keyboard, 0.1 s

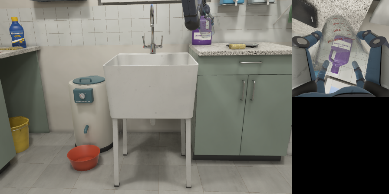R 426 4 1836, 27 74 62, -74 -25 62, 118, tips 0 -69 147, 66 -1 147, 0 65 147, -60 -2 147. Base. Camera 1097, -1 30 95, 100 2 0

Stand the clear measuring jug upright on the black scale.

> d22 r6 w2 e5 j3 x15
